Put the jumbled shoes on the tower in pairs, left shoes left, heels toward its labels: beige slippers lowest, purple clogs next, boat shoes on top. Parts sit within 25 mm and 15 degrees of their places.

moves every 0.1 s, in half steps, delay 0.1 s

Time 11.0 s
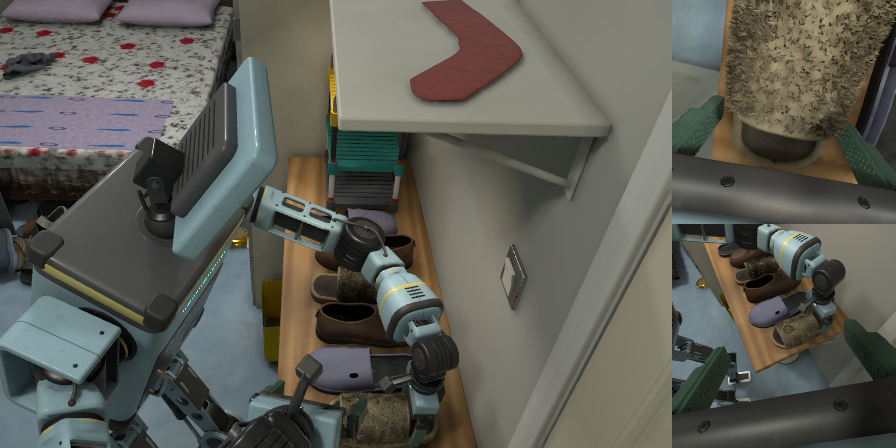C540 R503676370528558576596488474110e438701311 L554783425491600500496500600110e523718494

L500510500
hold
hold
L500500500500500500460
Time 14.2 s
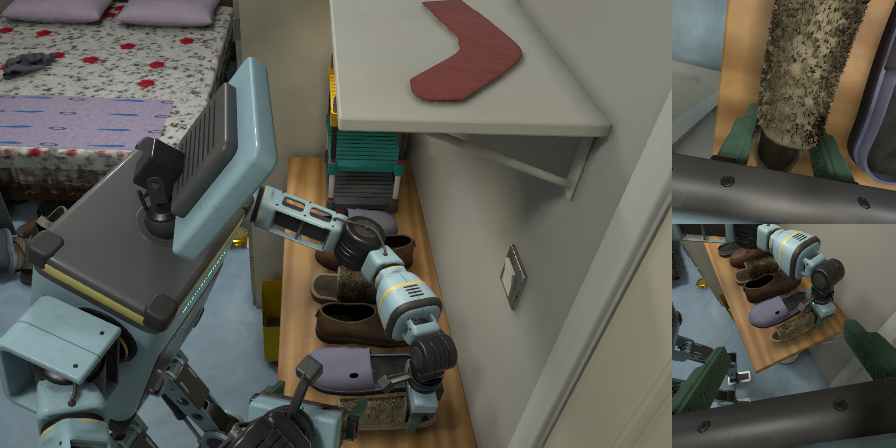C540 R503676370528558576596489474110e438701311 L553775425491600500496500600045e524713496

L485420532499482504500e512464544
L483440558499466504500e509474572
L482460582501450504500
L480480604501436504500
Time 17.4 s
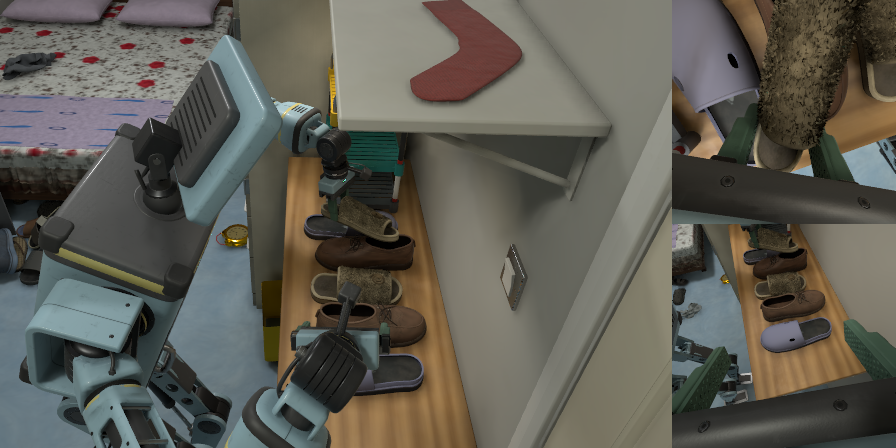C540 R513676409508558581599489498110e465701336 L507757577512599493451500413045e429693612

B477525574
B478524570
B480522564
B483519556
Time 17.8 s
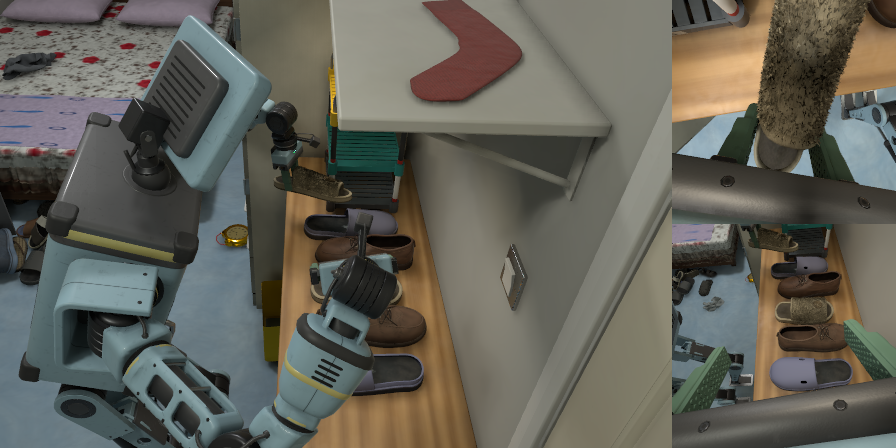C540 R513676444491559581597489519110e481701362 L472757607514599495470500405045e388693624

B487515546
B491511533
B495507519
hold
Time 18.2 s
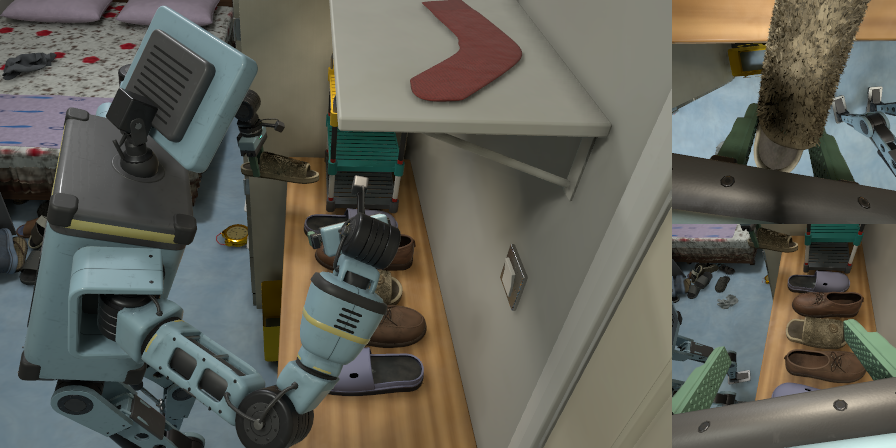C540 R510676461482559579595489530110e488701376 L452757619514599497480500402045e367693627

hold
hold
hold
L498500502
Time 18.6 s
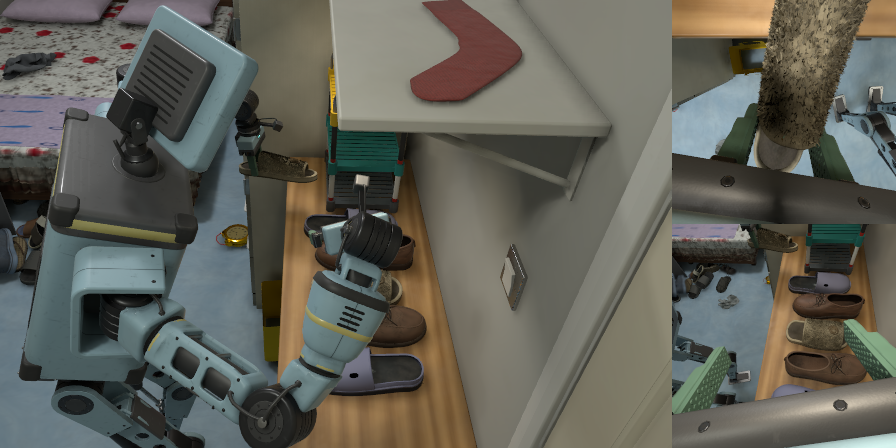C540 R511676461482558579595489529110e488701376 L453757618514599497480500402045e368693627

hold
hold
hold
L508506513500498500500
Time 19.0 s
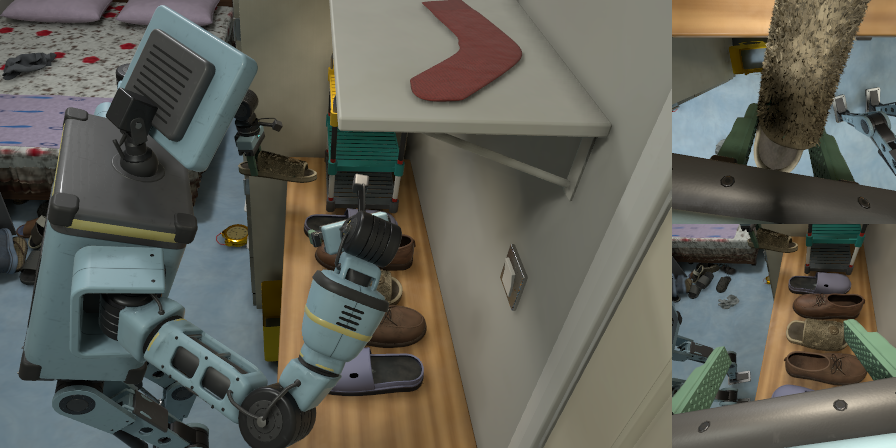C540 R511676461482558579595489529110e488701376 L452757618514599497480500402045e367693627

L519516533500494500500
L538528558500488500500
L551538578500484498500
L559546592500482498500
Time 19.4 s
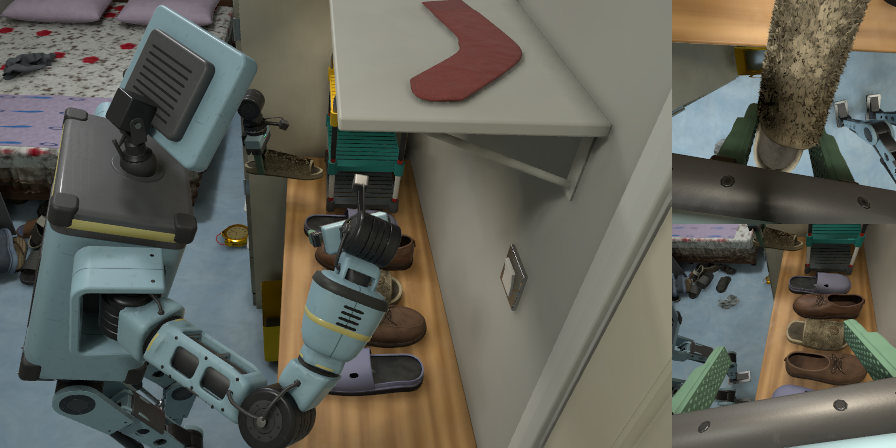C540 R511676461482558579595489529110e488701376 L459763630514599498488500401045e374697628

L562548596500482498500
L567542591500482500500
L573536582502484500500
L579528569502486500500
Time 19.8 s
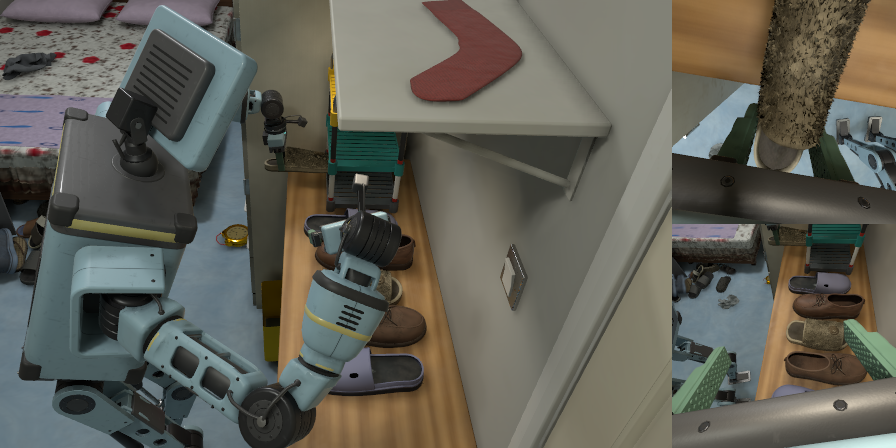C540 R511676461482558579595488529110e488701376 L473772649513599499501499400045e392705628

L582522557502488502500e612522479
L578514544502492502500e614516471
L572508535502494502500
L551510522
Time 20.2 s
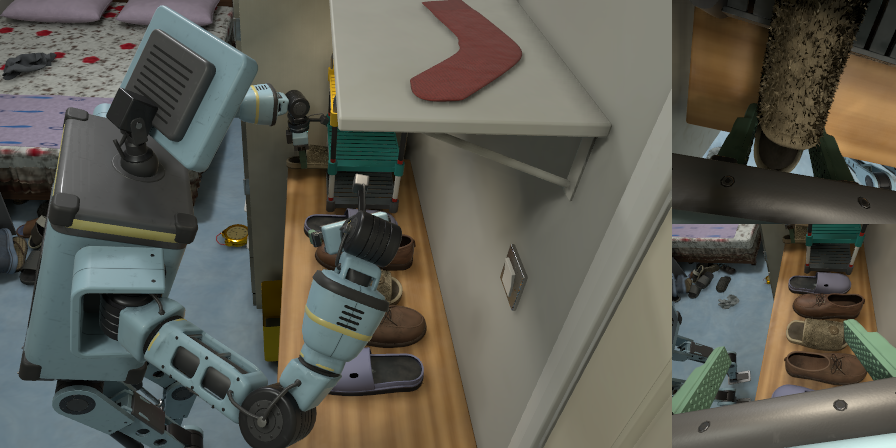C540 R511676461482558579595488529110e488700376 L489776659510599500508499400045e416710621

L533512511502498502500
L518508505
L508506501502500502540
L502504500500500500540
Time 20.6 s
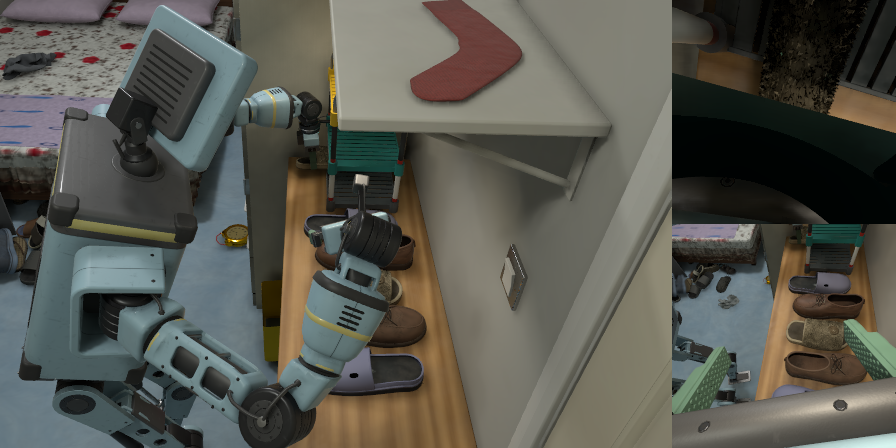C540 R511676461482558579595489530110e488700376 L493778661508600501509500400045e425711617

L502500500500500500540
L500500500500500500540
L500500500500500498540
L500500500500500498540
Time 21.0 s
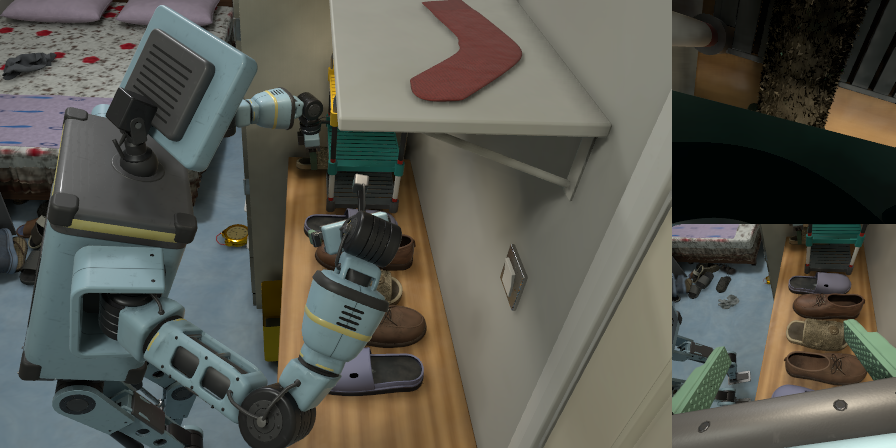C540 R511676461482558579595489530110e488700376 L493779661509600501509500400057e425711617

L500500500500500500540
L500500500500500500531
hold
hold
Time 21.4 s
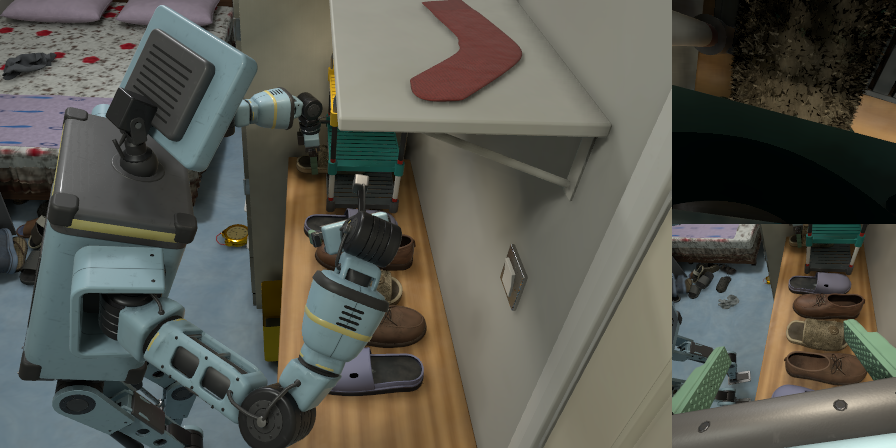C540 R511676461482558579595489530110e488700376 L493778661509600501509500400103e425711617

hold
L490500500500500498500
L476500500501502492500
L454500499500504484500
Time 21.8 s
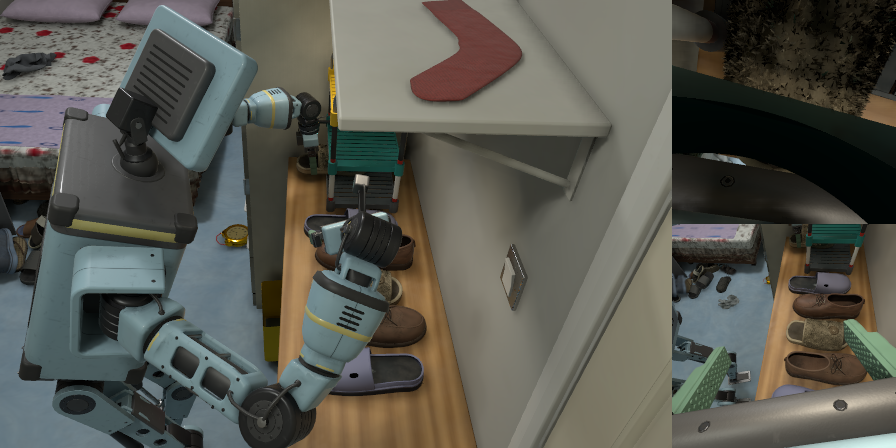C540 R511676461482558579595489530110e488701376 L491779661511599502508501400103e419711620

L438500497501506478500
L434500496501506478500
L448500496501506482500
L466500497500504488460
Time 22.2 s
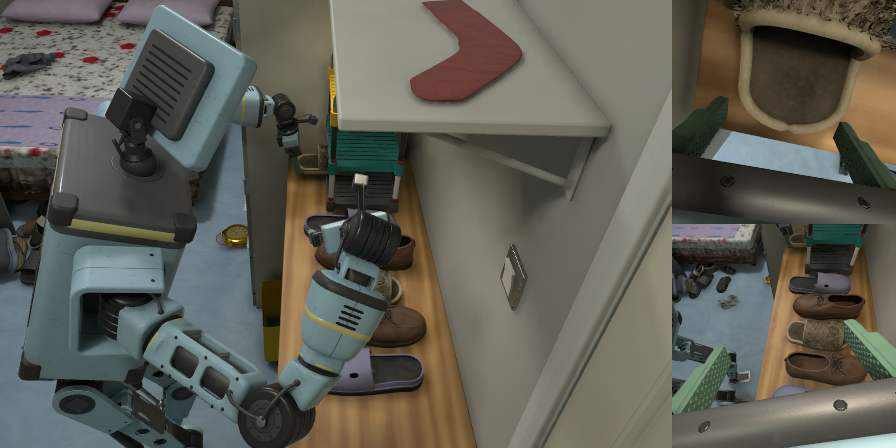C540 R511676461482558579595488530110e488701376 L478779660526597502504501400103e395709627

L486500498499502494460
L498500500498500500463
hold
hold
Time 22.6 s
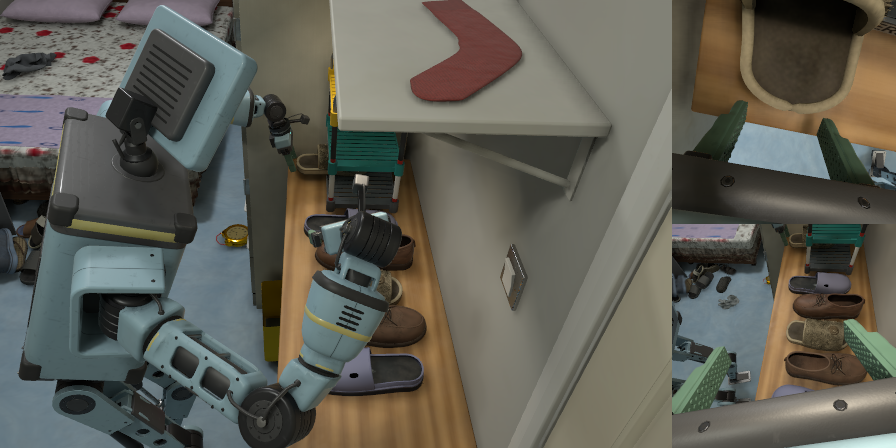C540 R511676461482558579595489529110e488701376 L477779660528596501504500400060e392709627

hold
L502500500500500498500
L512500500
L524500502501500494500
L544500501500500490500
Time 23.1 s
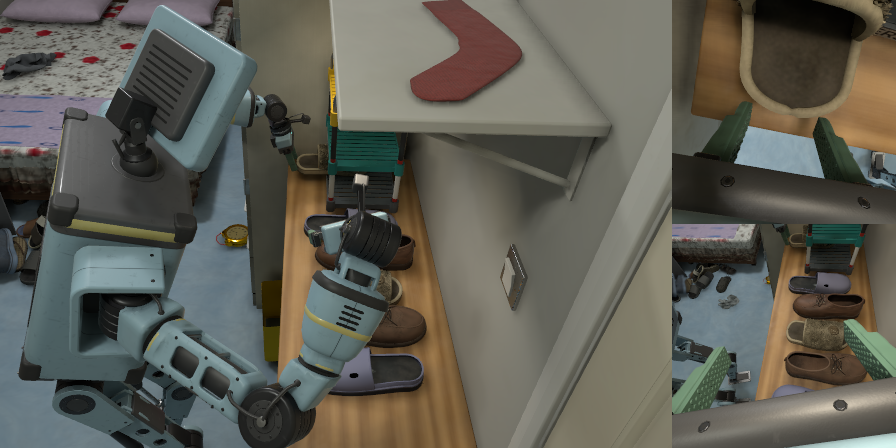C540 R511676461482558579595489529110e488700376 L479779660530595501504500400060e394710627

L561500501500500486500e539510494
L570498503500500484500
L570498505500500484500
L568500502500500486500
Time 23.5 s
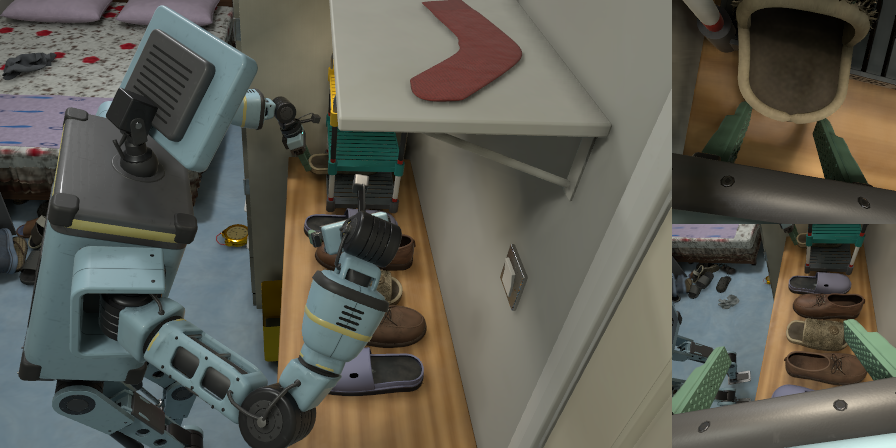C540 R511676461482558579595489529110e488701376 L493779661540591501503500400060e403713625

L559498501502500488500
L540498500501500490500
L522500501
L508500501
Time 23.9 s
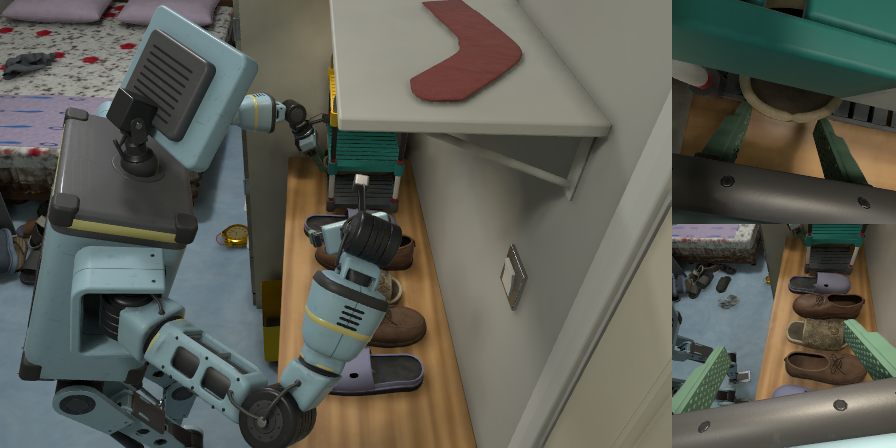C540 R511676461482558579595489530110e488701376 L502779661546589501503500400060e410715622

L504500501
hold
hold
hold
L490496500
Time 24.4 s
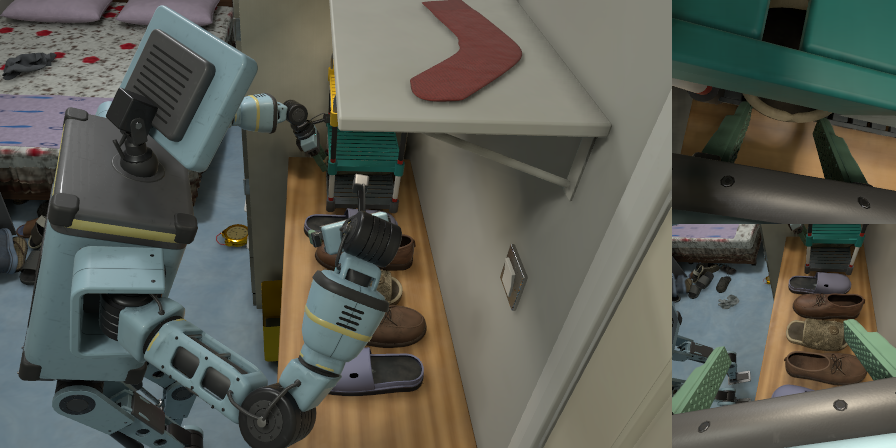C540 R511676461482558579595489530110e488701376 L503779661547588501503500400060e411715622

L480490499
L464482495500500502500
L455476487499500504507
L456474467499500504500
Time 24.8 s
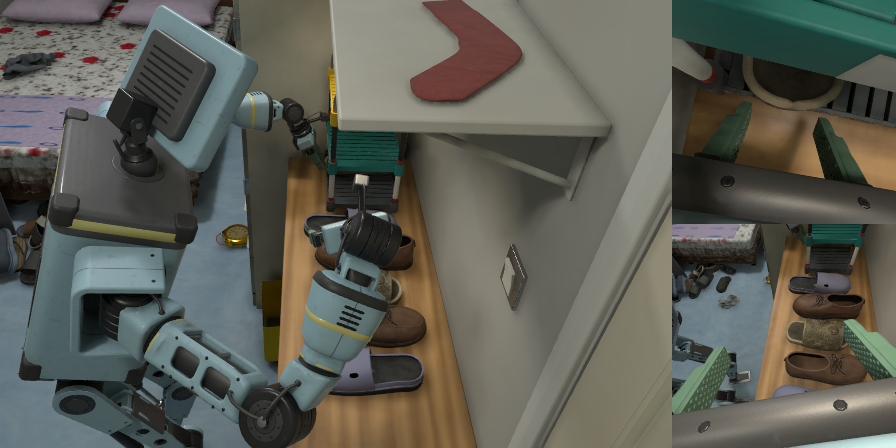C540 R511676461482558579595489530110e488701376 L497776660546589502503500400063e402712625

L467478440499502504512
L479482410501502506500
L491486387501502506513
L497488374499502504500e483484504
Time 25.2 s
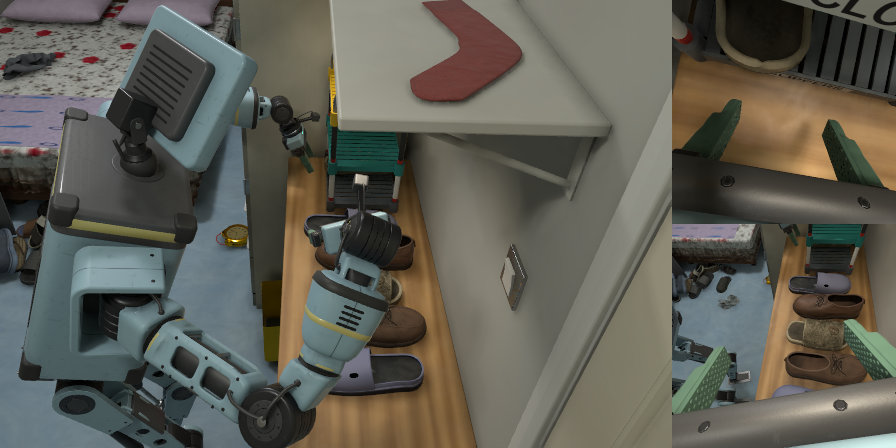C540 R511676461482558579595489530110e488701376 L491771645543590502503501400086e392708627

L497490370499502504510
L497488370499502504500
L500492368497502506506
L501490371497502506500
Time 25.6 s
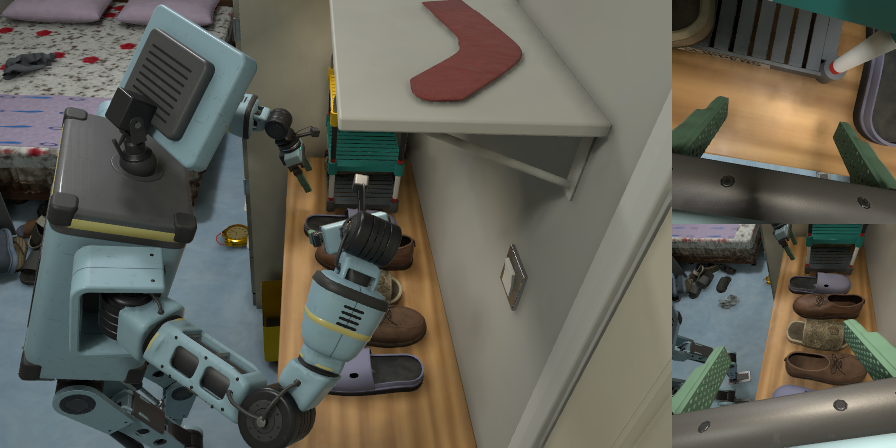C540 R511676461482558579595489530110e488700376 L491769617541591501502501400108e393708627

L501488371499502504500
L501488371499504504500e554516488
L503490371499504506500e567516484
L505490373e577522475
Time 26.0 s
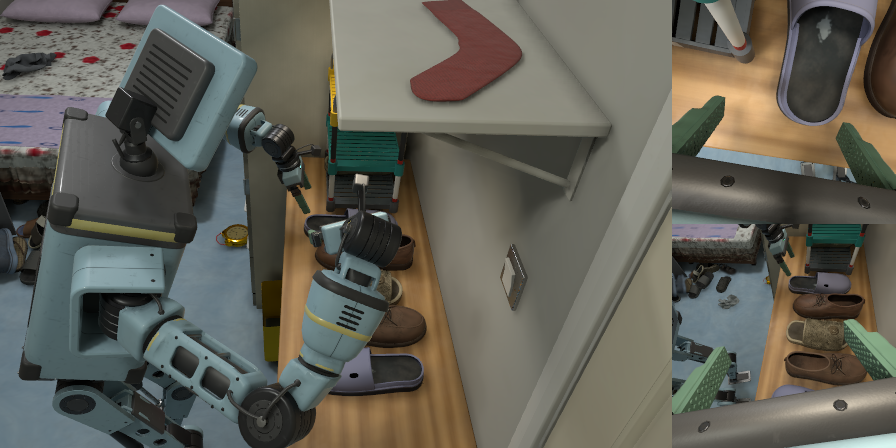C540 R511676461482558579595489530110e488701376 L492766589538593500500500400109e404711625

L505490371499502504500e582524468
L503492371499502506500e589524459
L503490373501504506500e595522450
L505490373501504504500e596522440
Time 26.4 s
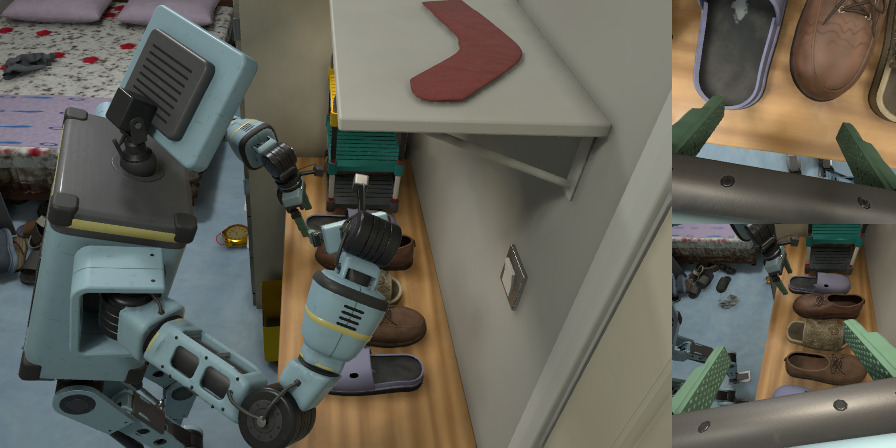C540 R511676461482558579595489530110e488700376 L493764561534594499498500400109e424717616

L505490373499502504500e595520431
L505490375499502506500e593516423
L503490385e581510421
L503492413499502504500
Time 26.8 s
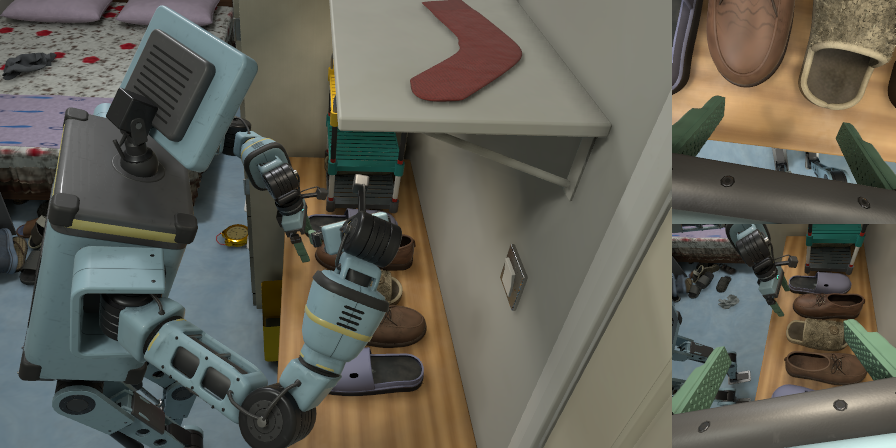C540 R511676461482558579595489530110e488700376 L494761534531595499496500400109e443720600

L502496446500502502500
L502498476
hold
L500500500
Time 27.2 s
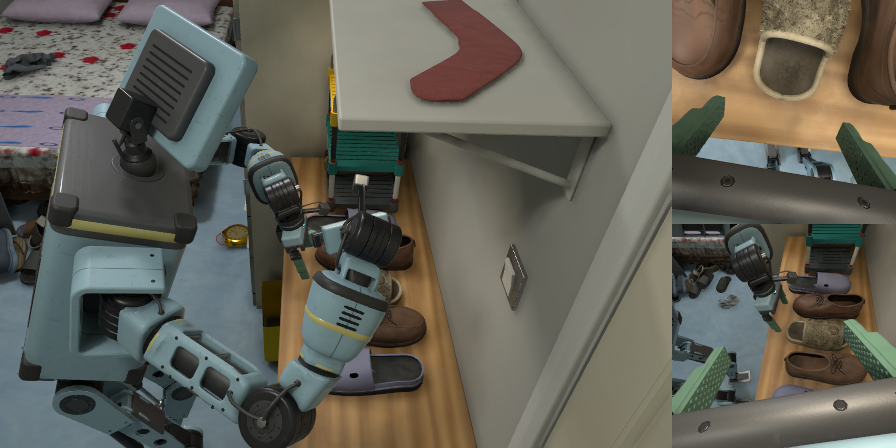C540 R511676461482558579595489530110e488700376 L495760523530595499496500400109e448720595

hold
L502502500
L508510499
L518524499
L537542495500500502500
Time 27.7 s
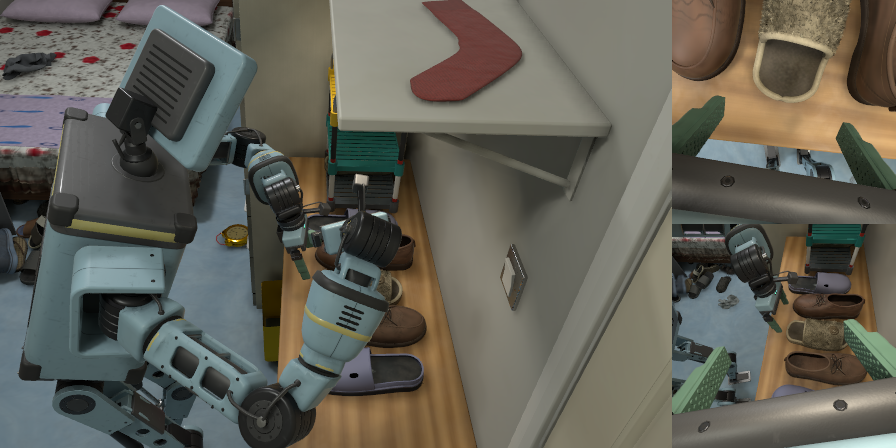C540 R511676461482558579595488530110e488700376 L496762523530595499496500400109e448722594

L551558496
L553564496
L549562495
L543556496
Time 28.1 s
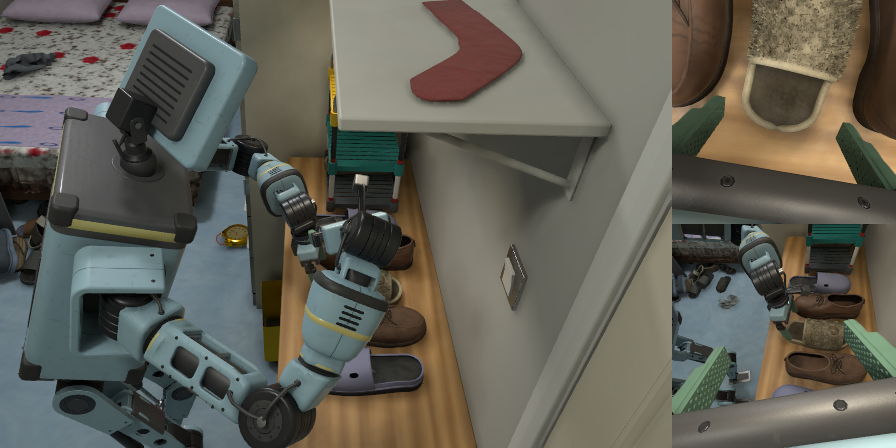C540 R511676461482558579595489529110e488700376 L506774522529596499496500400109e450726588

L535550497498500500500
L527536498e506508487
L516524500
L508510499
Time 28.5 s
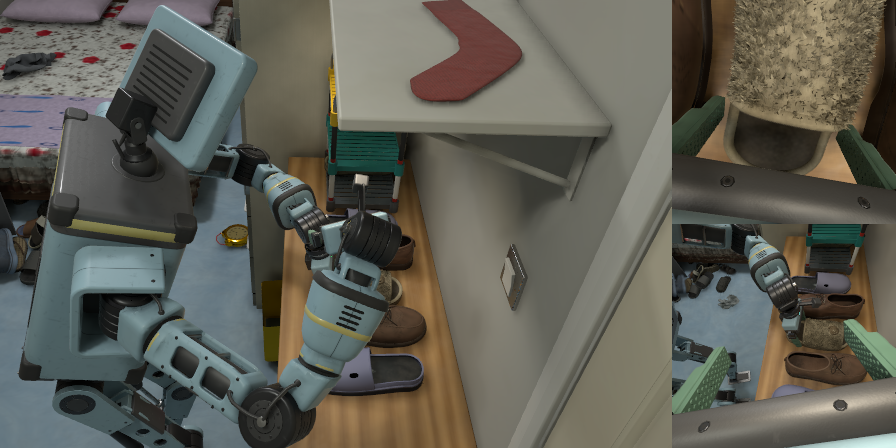C540 R511676461482558579595489529110e488701376 L513784522529596498495500400109e451729585

hold
hold
L500500500500500500460
L500500502500500500460
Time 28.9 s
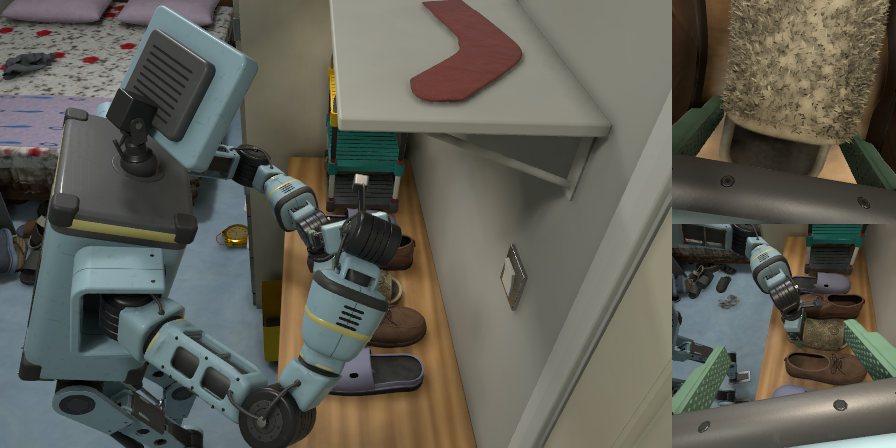C540 R511676461482558579595489530110e488701376 L513785522529596498495500400108e451729585

L500500500500500500460
L500500500500500500460
L500500500500500500490
L500500500500500500490
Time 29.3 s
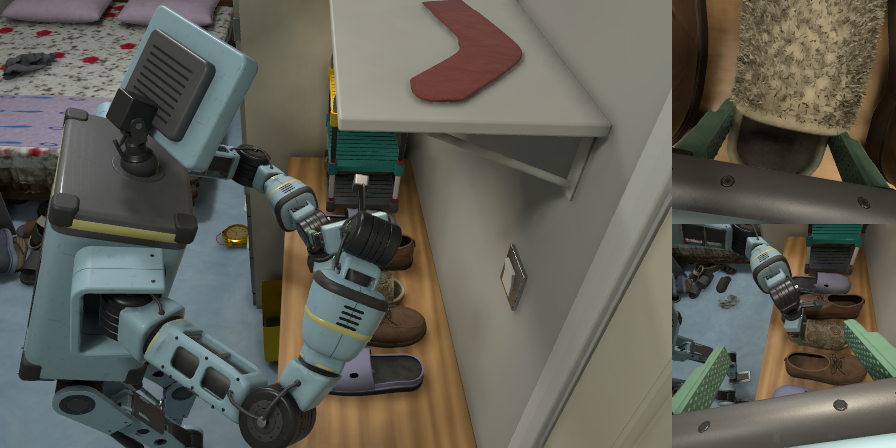C540 R511676461482558579595489530110e488701376 L513785522529596498495500400082e451729585

L500500500500500500490
L500500500500500500490
L500500500500500500490
L500500500500500500490
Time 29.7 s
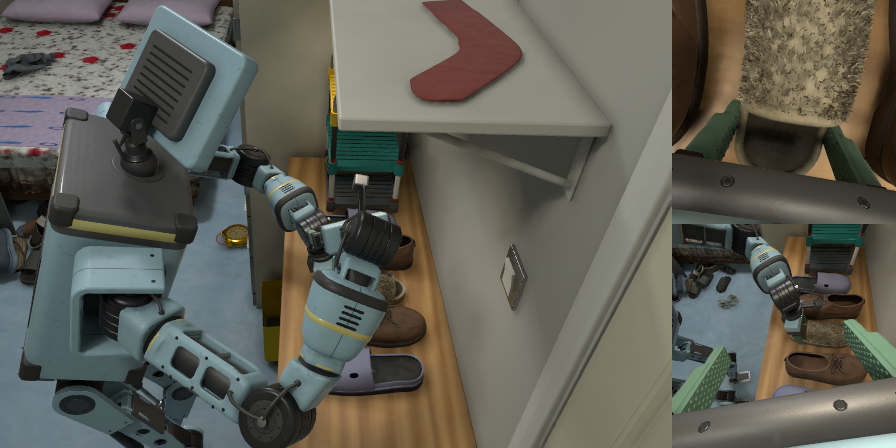C540 R511676461482558579595489530110e488701376 L513785522529596499495500400075e451729585

L500500500500500500490
L500500500500500500490
L500500500500500500490
L500500500500500500490
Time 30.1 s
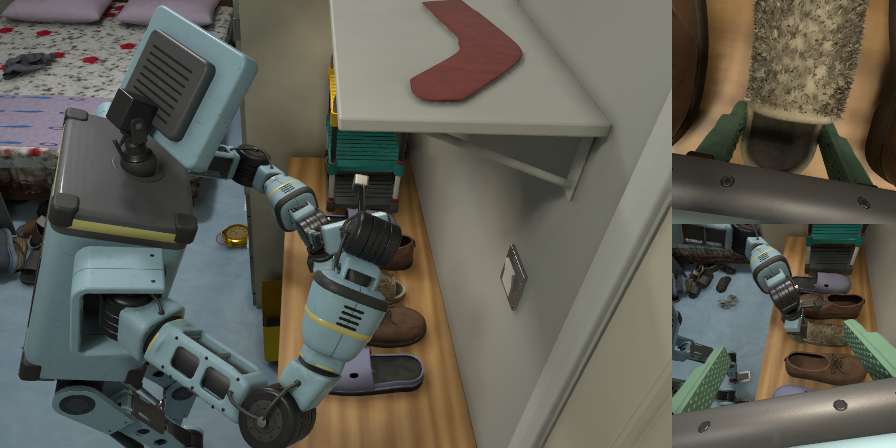C540 R511676461482558579595489530110e488701376 L513785522529596499495500400064e451729585

L500500500500500500490
L500500500500500500490
L500500500500500500490
L500500500500500500490
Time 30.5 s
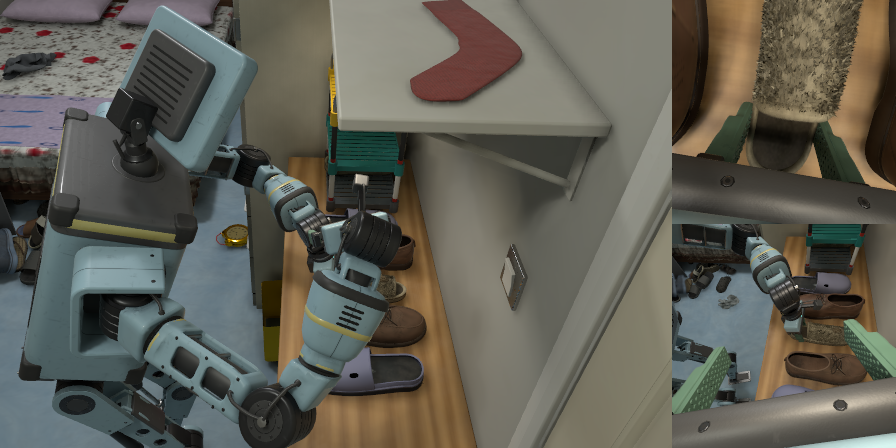C540 R511676461482558579595489529110e488701376 L513785522529596499495500400055e451729585

L500500500500500500490
L500500500500500500490
L500500500500500500490
L502500500500500500490
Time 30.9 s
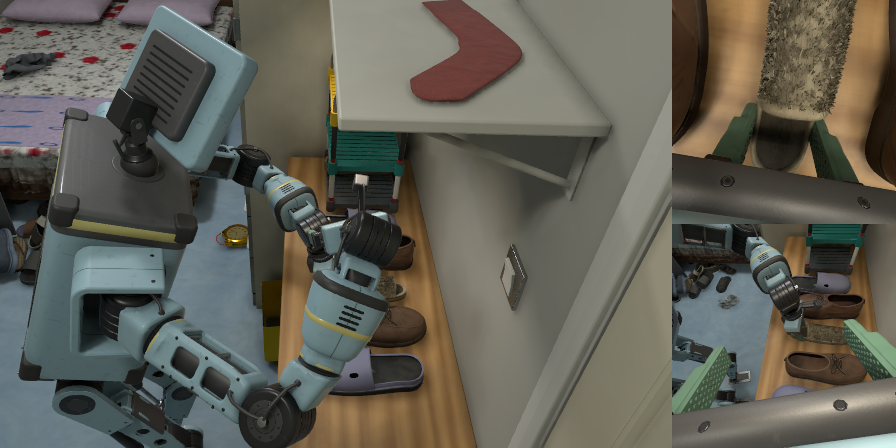C540 R511676461482558579595489529110e488701376 L513785522529596499495500400049e451729585

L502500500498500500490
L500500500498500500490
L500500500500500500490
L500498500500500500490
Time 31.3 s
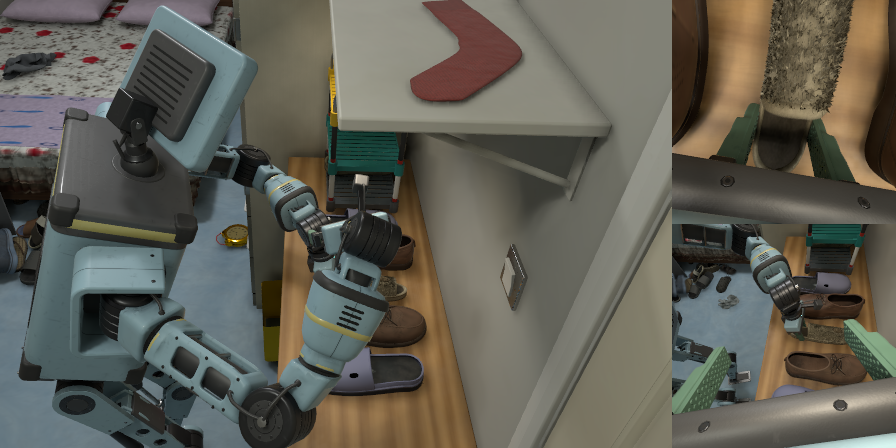C540 R511676461482558579595489530110e488701376 L513785522529596498495500400045e451729585

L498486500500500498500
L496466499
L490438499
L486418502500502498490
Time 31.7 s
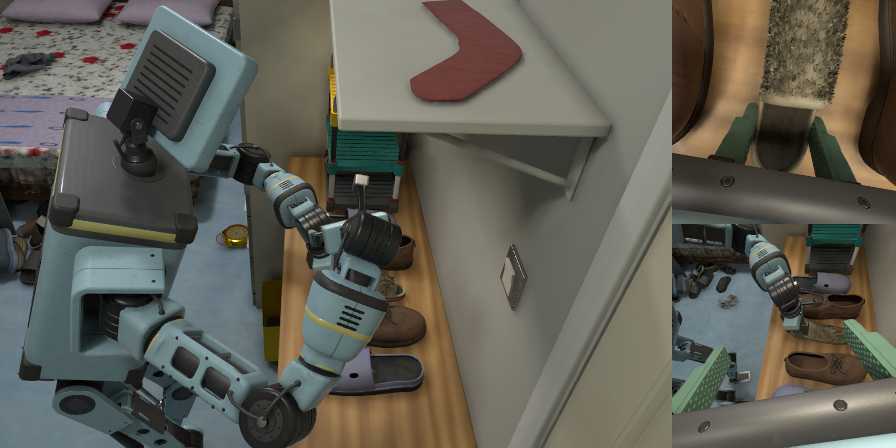C540 R511676461482558579595489530110e488701376 L512778522530596498496500400050e451727586

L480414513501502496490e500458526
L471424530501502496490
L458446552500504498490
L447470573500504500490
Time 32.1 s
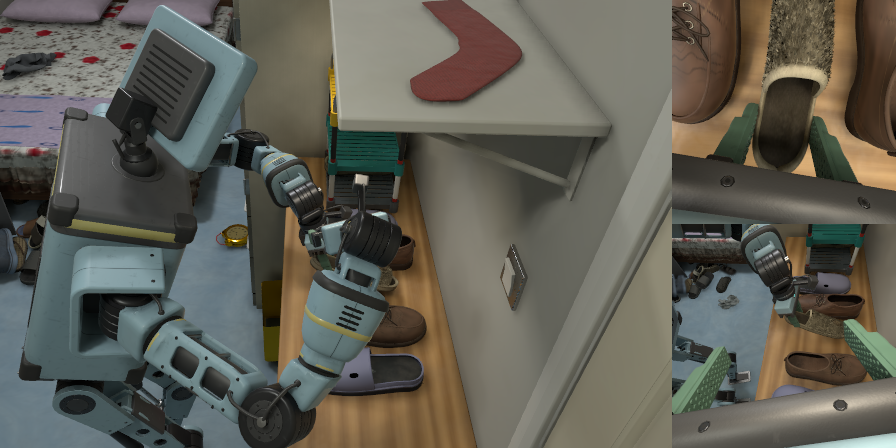C540 R511676461482558579595489530110e488700376 L506762528532595498493500400040e448719595

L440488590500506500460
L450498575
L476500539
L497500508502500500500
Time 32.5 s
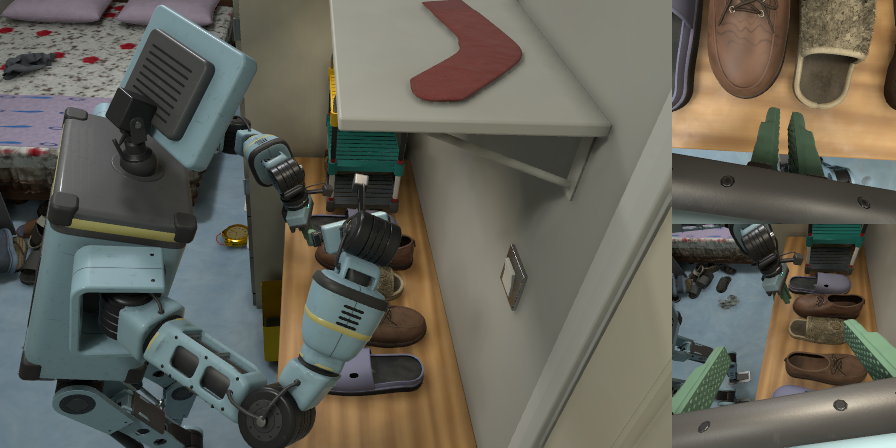C540 R511676461482558579595488530110e488701376 L496760543532595497491500400000e436718608

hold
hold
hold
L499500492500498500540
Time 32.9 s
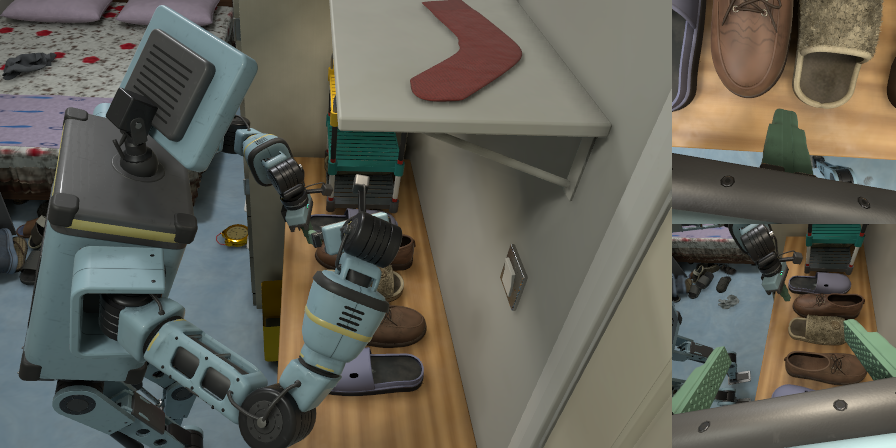C540 R511676461482558579595489529110e488700376 L497760542532595498491501400000e436718608

L501502480500496500540
L504502462500494502540
L506504446499492504540
L505504440499490504540
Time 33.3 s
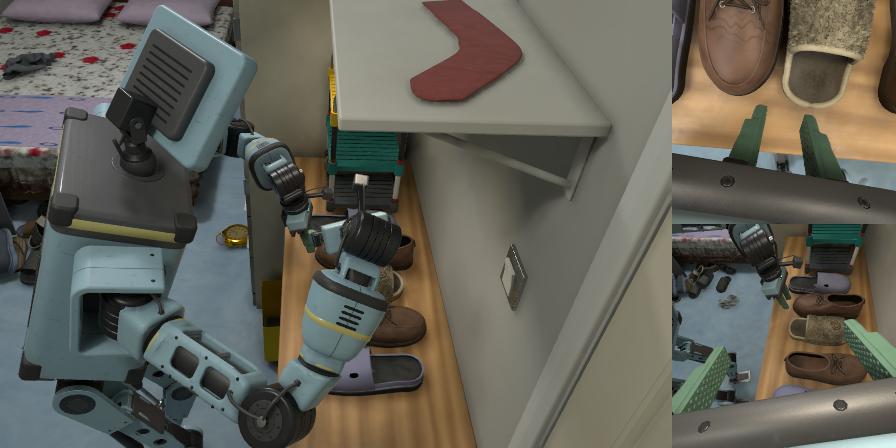C540 R511676461482558579595489530110e488700376 L497760535531595499495500400048e442720602

L505504442500490502540
L504502458500492502540
L502502474500496502533
L500500488
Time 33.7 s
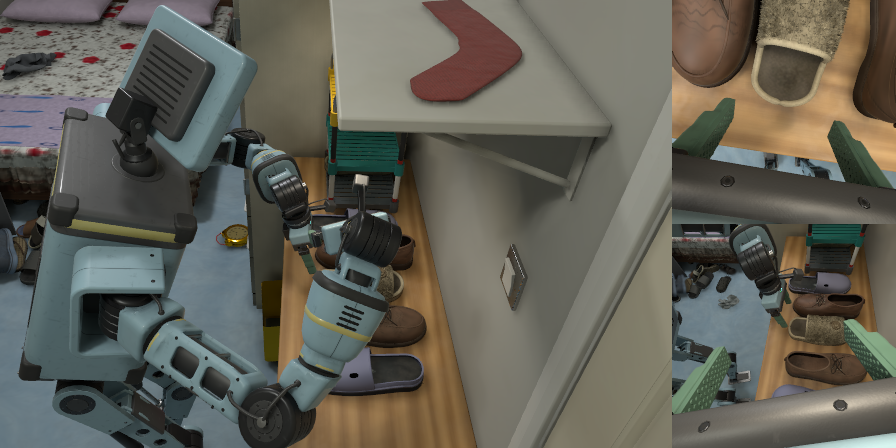C540 R511676461482558579595489530110e488700376 L498761525529596500501500400105e448721594

L501500496
hold
hold
L504512501
L510526501
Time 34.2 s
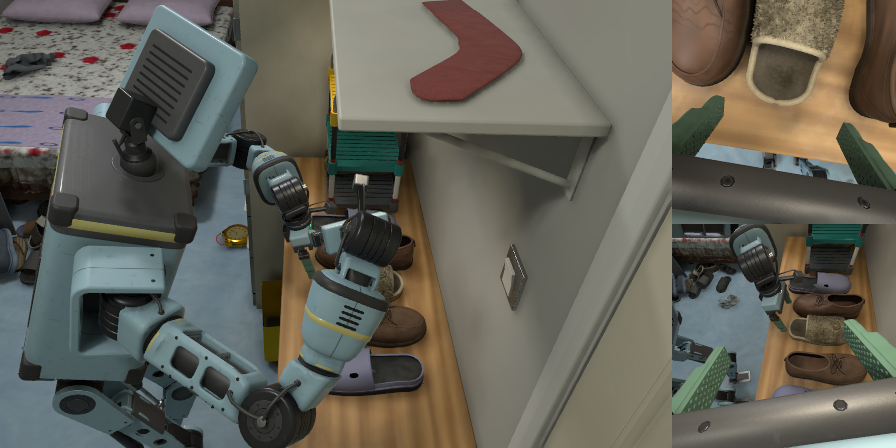C540 R511676461482558579595488530110e488700376 L499762525529596500501500400110e448722593

L518548501
L526564500e495522491
L530572501e498522490
L534566501
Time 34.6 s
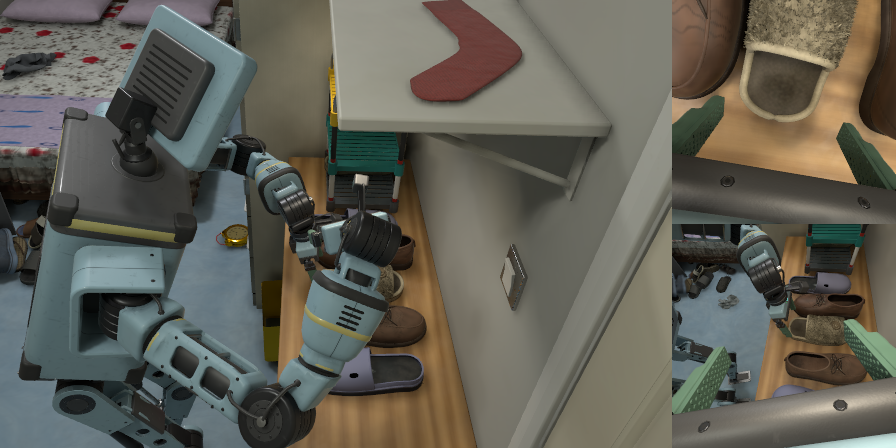C540 R511676461482558579595488529110e488700376 L504774525529596500501500400110e448726591

L536552499
L538534500
L538522500
L536516499
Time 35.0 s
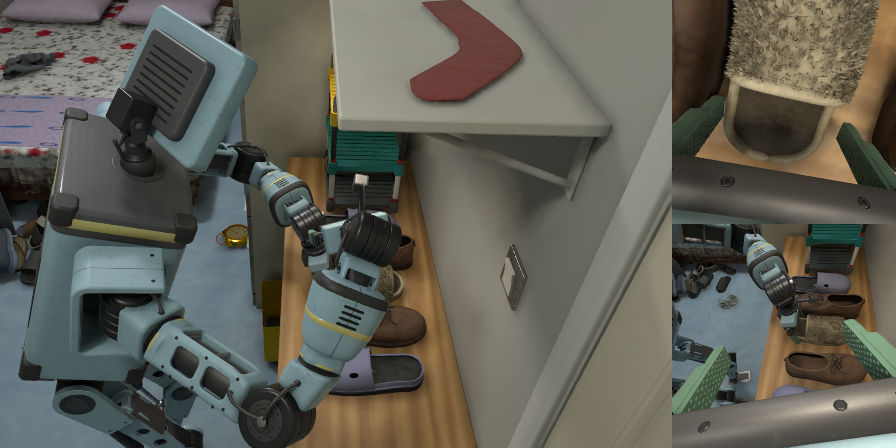C540 R511676461482558579595489529110e488700376 L512783525529596500500500400110e449729587

L526508500
L516504500
L508502501
hold
